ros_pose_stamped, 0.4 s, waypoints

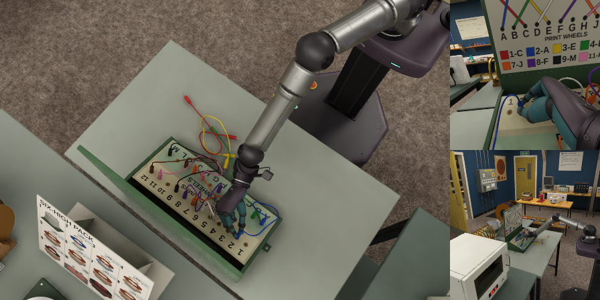R 840 -10 935, 51 63 -59, 86 -35 36, 0, tips 17 35 125, 16 56 127, 7 45 63, -10 43 56, -22 42 51. Base. Camera 993 70 2192, -25 -20 -95, -60 80 -1
pose: {position: {x: 0.8397, y: -0.0099, z: 0.9353}, orientation: {x: -0.694, y: -0.562, z: -0.441, w: 0.094}}
gripper: {position: 0.0002}
thumb: {thumb_x: 0.0166, thumb_y: 0.0353, thumb_z: 0.1249}
index: {index_x: 0.0161, index_y: 0.0561, index_z: 0.1265}
middle: {middle_x: 0.0066, middle_y: 0.0448, middle_z: 0.0628}
ring: {ring_x: -0.0101, ring_y: 0.0433, ring_z: 0.0561}
little: {little_x: -0.0223, little_y: 0.0416, little_z: 0.0509}
base: {forward: 0.0000, left: 0.0000, turn_left: 0.000}

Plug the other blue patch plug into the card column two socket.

pose: {position: {x: 0.8404, y: -0.0095, z: 0.9253}, orientation: {x: -0.691, y: -0.562, z: -0.447, w: 0.080}}
thumb: {thumb_x: 0.0173, thumb_y: 0.0601, thumb_z: 0.1150}
index: {index_x: 0.0209, index_y: 0.0301, index_z: 0.1145}
middle: {middle_x: 0.0066, middle_y: 0.0448, middle_z: 0.0627}
ring: {ring_x: -0.0103, ring_y: 0.0427, ring_z: 0.0559}
little: {little_x: -0.0220, little_y: 0.0416, little_z: 0.0508}
base: {forward: 0.0001, left: 0.0000, turn_left: 0.000}
